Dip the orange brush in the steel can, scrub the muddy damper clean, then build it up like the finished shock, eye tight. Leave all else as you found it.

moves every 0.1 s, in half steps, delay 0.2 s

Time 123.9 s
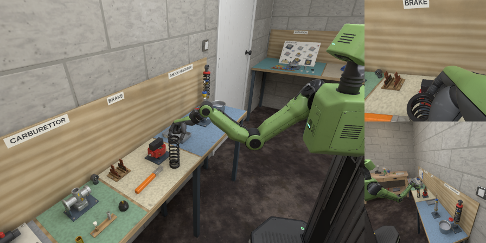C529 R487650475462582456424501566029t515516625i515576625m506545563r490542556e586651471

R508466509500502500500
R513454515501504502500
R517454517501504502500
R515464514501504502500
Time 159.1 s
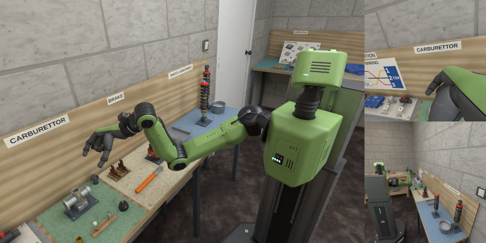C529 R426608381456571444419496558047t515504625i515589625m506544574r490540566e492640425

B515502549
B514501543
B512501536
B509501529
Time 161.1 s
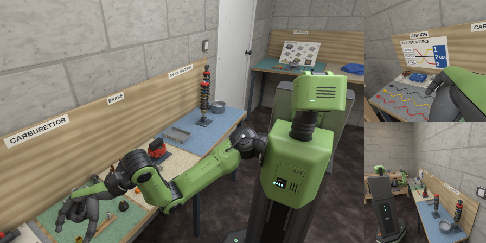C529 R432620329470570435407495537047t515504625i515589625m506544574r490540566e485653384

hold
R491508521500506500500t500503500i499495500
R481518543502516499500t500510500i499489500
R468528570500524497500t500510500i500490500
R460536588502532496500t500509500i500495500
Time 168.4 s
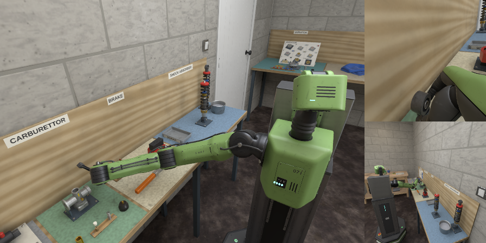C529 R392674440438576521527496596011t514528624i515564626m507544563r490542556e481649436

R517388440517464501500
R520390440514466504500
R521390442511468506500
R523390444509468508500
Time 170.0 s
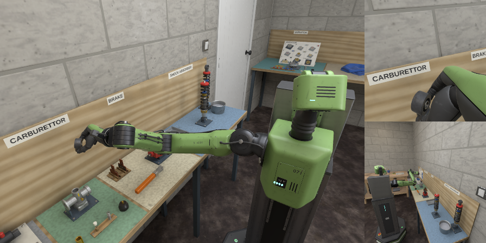C529 R405611407423563491466471590011t514528624i515564625m507545563r490543555e477633441

R502464499t503514496e501466502
R502450499e501452502
R502444499e500452500
R500444500500500500500e499452498
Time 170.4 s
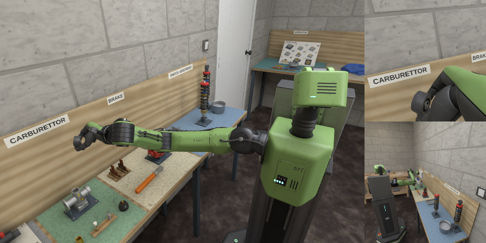C529 R405607407423563491466471590011t515528624i515564625m507545563r490543555e477630441

R500450500e500454500
R502462499e501456502
R502478499e503474503
hold
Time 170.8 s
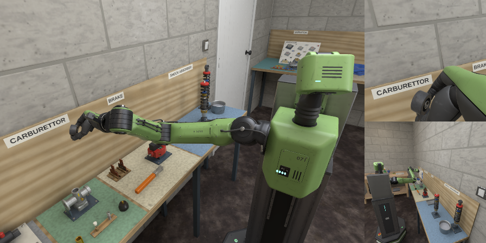C529 R405596407423563491466471589011t515528624i515564625m507545563r490543555e477619440

hold
hold
B499500496
B497500489
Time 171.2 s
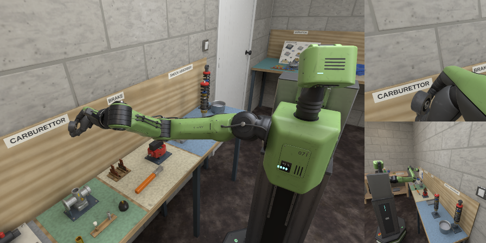C529 R405593407423563491466471590011t516528624i515564625m507545563r490543555e477616441

B495500481
B493500474
B491500467
B489500461
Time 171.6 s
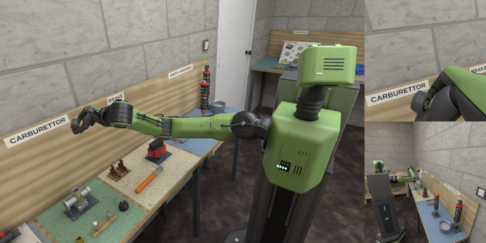C529 R406593415423563494470471591011t516528624i515564625m507545563r490543555e480616448

R501496502 B487501454
B485501448
R503498503 B484501443
B483501439
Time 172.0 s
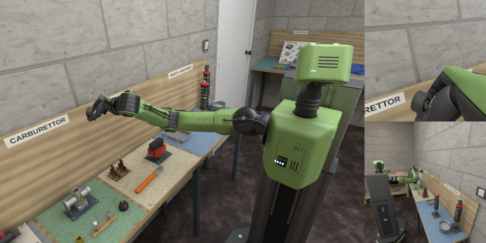C529 R410593439423563502479471593011t516528624i515564625m507545563r490543555e487616462

R503498500 B481501433
B480501429
B479502424
B478502421
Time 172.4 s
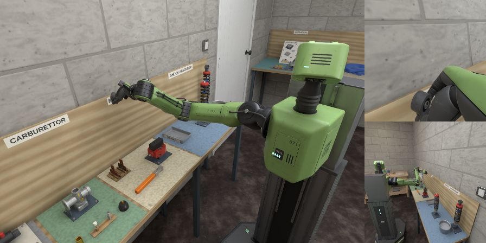C529 R424593479424563516496471596011t516528624i515564625m507545563r490543555e503616488

R503498500501500502500 B477502419
Rt500514496 B477502419
R503496497500500500500 B476502416
B476502415
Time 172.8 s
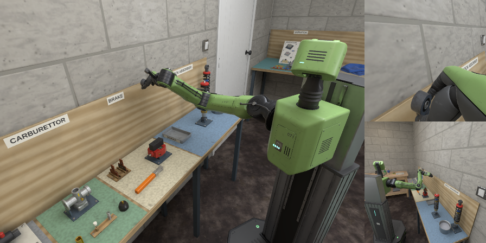C529 R452593526430563534519471594011t516528624i515564625m507545563r490543555e531616516

B476502415
R502498499 B477502415
B477502416
B477502418
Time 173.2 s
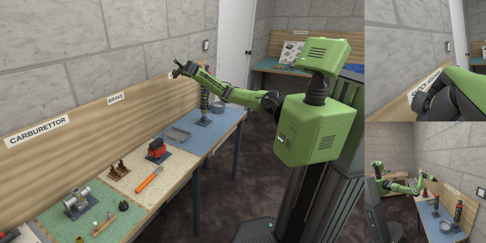C529 R494593568441563550542471586011t514528624i515564625m507545563r490543555e568616538

B477502421
B478502423
B479502426
B481502431
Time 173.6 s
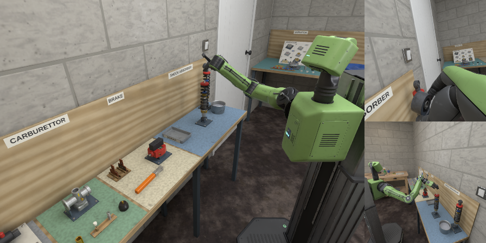C529 R543593597455563563562471573011t514528624i515564625m507545563r490543555e608616550

Rt503514496 B482502436
B484502441
B485501446
B487501452
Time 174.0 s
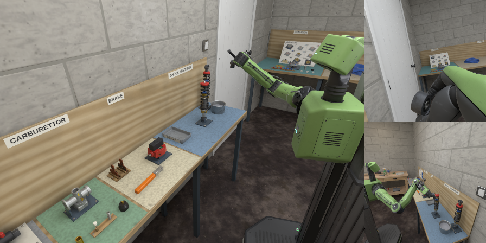C529 R590593612469563571576471559011t514528624i515564625m507545563r490543555e643616552

R497500497 B488501457
B490501463
B492501471
B494501478
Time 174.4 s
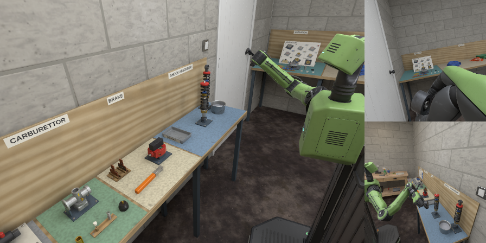C529 R624593616480563575583471547011t515528624i515564625m507545563r490543555e668616549

R496498498 B496501485
R496498498 B498501491
hold
hold
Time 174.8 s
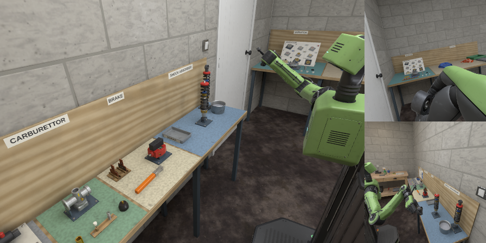C529 R640593616485563576587471541011t515528624i515564625m507545563r490543555e680616546

R496500498500498500500 B500500500
R480504496497492503500
R457506493493484504500
R426510487490474506500
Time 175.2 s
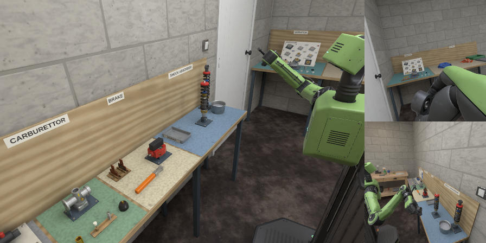C529 R640593616485563576586471541011t515528624i515564625m507545563r490543555e680616546

R402510484488466508500
R388508483487462506500
R383508484485462505500
R381508481485462505500t500514496
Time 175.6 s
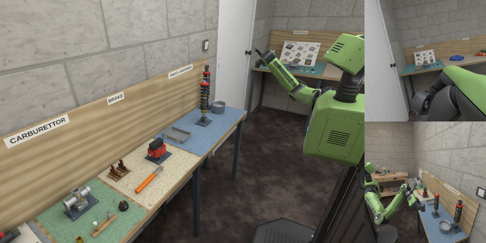C529 R625596613470567567579478558011t515528624i515564625m507545563r490543555e668622547

R381508481487464503500
R381510481489464502500
R381510481490466501500
R380510480490466501500
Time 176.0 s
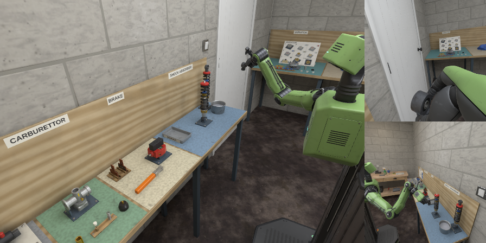C529 R600598608451573549560487579011t515528624i515564625m507545563r490543555e647627545

R378510481490468501500
R380510480493468501500
R380512477493470501500
R381514476494472502500
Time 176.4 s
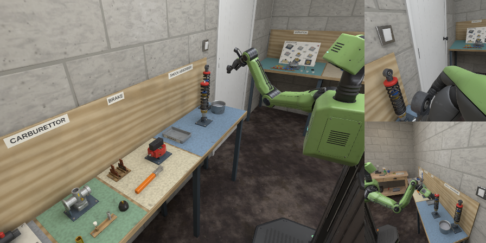C529 R571601603441576527536495593011t514528624i515564625m507545563r490543555e624625538

R386514475496474501500
R400512476497476500500
R418510478498482501500t502514497
R447506485498488501500
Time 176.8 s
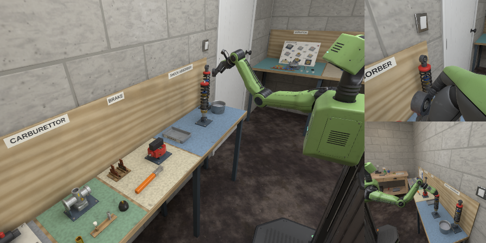C529 R549604598437577512518499598011t514528624i515564625m507545563r490543555e613622533

R471502491
hold
R499498498501500502500
hold
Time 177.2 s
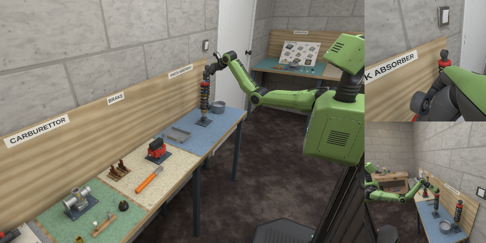C529 R536606594436577505508500600011t514528624i515564625m507545563r490543555e607618529

hold
R500506497
R500514497
R499516498
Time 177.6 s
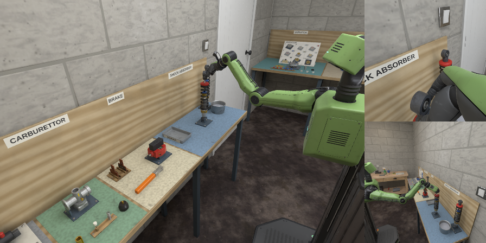C529 R536606594436577505508500600011t514528625i515564625m507545563r490543555e607619529

R499514498
R500512497
R502512499
R502510499
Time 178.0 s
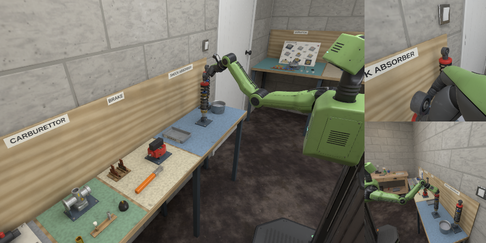C529 R535609594436577506508500600011t515528625i515564625m507545563r490543555e607621529

R500508500
R500502500500500500500
hold
R500502500
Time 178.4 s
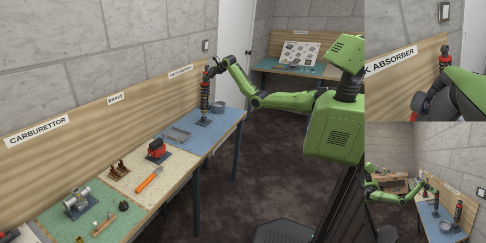C529 R535611593436577506509499600011t515528625i515564625m507545563r490543555e608623529

hold
Rt502511497i502489497
Rt500504499i500496499
R499500498t500499500i500501500
R500498497t500498500i500502500
Rt500497500i500503500
R500496500t500496500i500503500
R500494500499500498500t500489500i500512500m500499505r500498505
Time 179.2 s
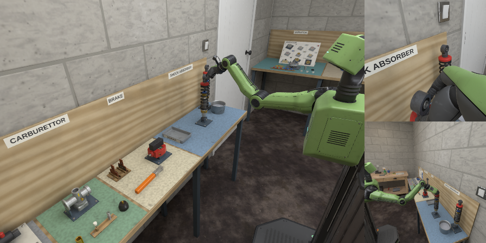C529 R536611593436577506509500600015t515526625i515566626m507545563r490543555e608623529

R497490500500496494500t500486500i500515500m500498507r500499505
R497486500501488486500t500489500m500498507r500499505
R496482501503476473500m500500506r500499506
R494478502506462461500m499500505
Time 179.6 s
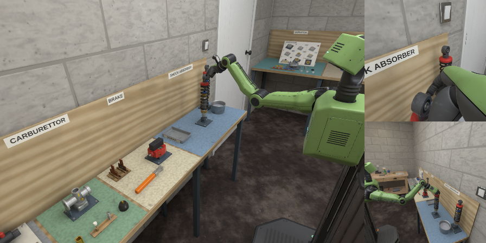C529 R535610593438579504506499600032t515514625i515579626m507544568r490541560e607621529

R491480502512448453500r500499504
R493482501518440453500
R494488500520440459500
R496492498519450467500t500501500
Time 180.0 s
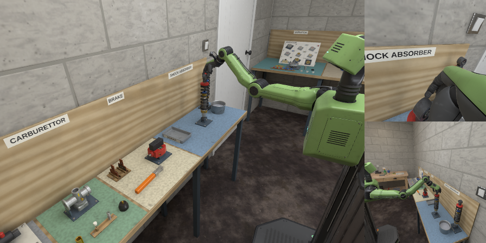C529 R535606593464593495475496597037t515511625i515582626m506543574r490540566e603606529

R496496498513470481500
hold
hold
hold
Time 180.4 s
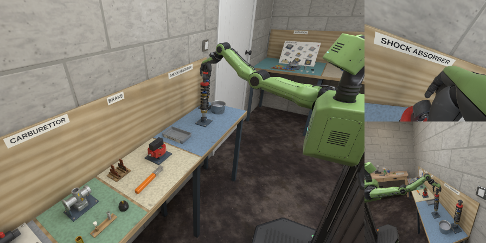C529 R535605593485599498446493584036t515511625i515582626m506543574r490540566e602593528

R494502487500500500500
R489504475
R496504474
R508502482500504500500
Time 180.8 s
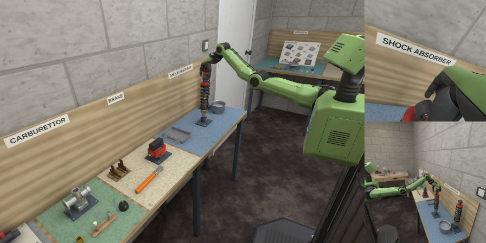C529 R534605591484599498446493584036t515511625i515582626m506543574r490540566e601595527

R523500496500506500500
R532500507500508500500
R535500504500510500500
R535502491500510500500
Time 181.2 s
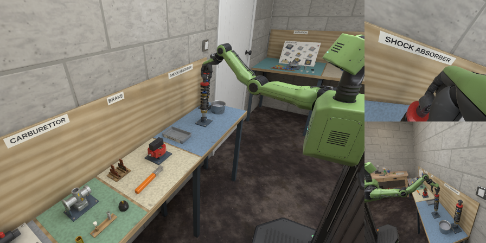C529 R537606589484599499449493585036t515511625i515583626m506543574r490540566e601601527

R527500476i499497500
R515500466
R496500464499498498500i500493500
R481500469499494498500
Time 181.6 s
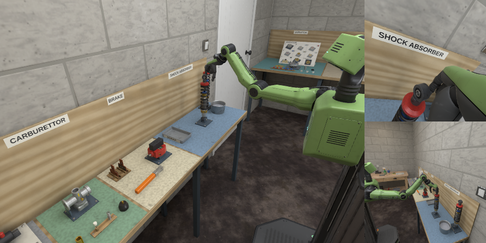C529 R543606587484599500453492588039t515511625i514587625m506543574r490540566e603608529

R467498481500492500500i503493500
R456500495500490500500
R455502512502490499500
R465504530i501509500
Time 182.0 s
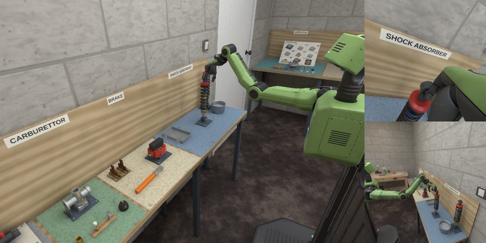C529 R541606582484599499451493587032t515512625i514574625m506543574r490540566e602610527

R491506542i500512500
R516502539500504500500i500511500
R531498524498508501500i499508500
R536498508500510500500i498505500
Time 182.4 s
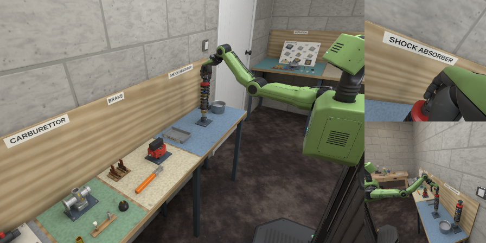C529 R535606587485599499448493585035t515512625i517580625m506543574r490540566e601603527

R532498491500508500500
R524500476500506500500i498499500
R510500465500502500500i498496500
R493500464500496500500i499493501
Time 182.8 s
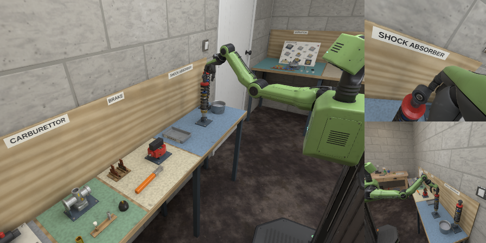C529 R542606588484599500453493588040t515512625i516589625m506543574r490540566e603606529

R476500473500492500500i501491501
R464500483500490500500i503490501
R452500496500490500500i503493500
R448502510500490497500
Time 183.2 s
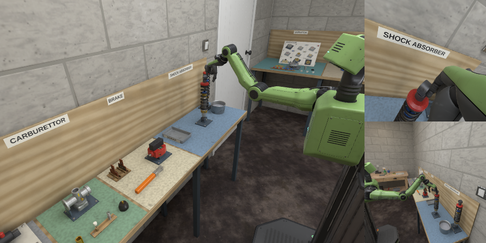C529 R542606583484599499452493587034t515512625i513579625m506543574r490540566e603610527

R464506529i502509501
R491508542499498498500i500513501
R521502540500506500500i500511501
R535498522501508502500i499509500
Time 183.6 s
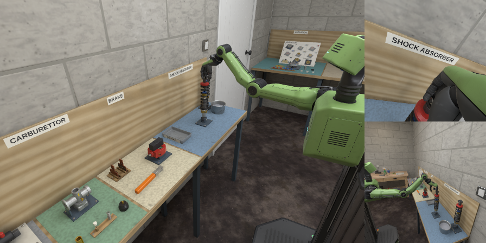C529 R534606585485599499447493585033t515512625i517576625m506543574r490540566e600604526

R535498504500510500500
R531498487500508500500i498501499
R522500473i498498499
R508500467i498495500
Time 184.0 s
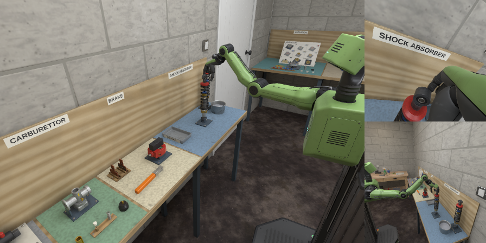C529 R541606589484599499452493588039t515512625i517588626m506543574r490540566e603605529

R488498465500496500500i499493500
R472498471500492500500i501491501
R461500486500490500500i503491501
R449500499502488499500i503495500
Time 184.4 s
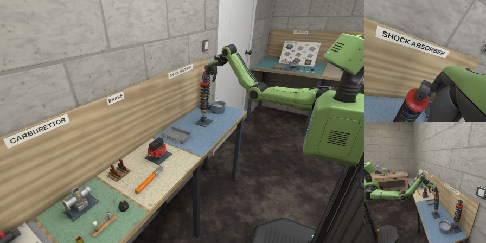C529 R543607584484599500453493588039t515512625i512587625m506543574r490540566e603611528

R452504515
R468506533i501511501
R500506543499500498500i500513501
R524500537500506500500i500510500
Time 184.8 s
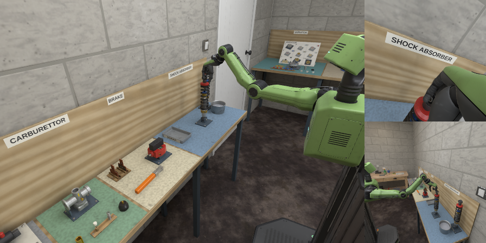C529 R535606583484599499448492585031t515512625i516573625m506543574r490540566e601607526

R536498517500508500500i499507500
R535500501500510500500
R529500485500508500500i498500500
R521500472i498497500
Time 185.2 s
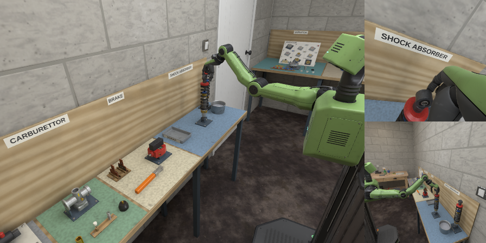C529 R540607589484599500451493587038t515512625i517587625m506543574r490540566e602604528

R504500465500500500500i498495500
R486500465499494498500i499493500
R469500476499492498500i501491500
R458500488500490500500i503492500
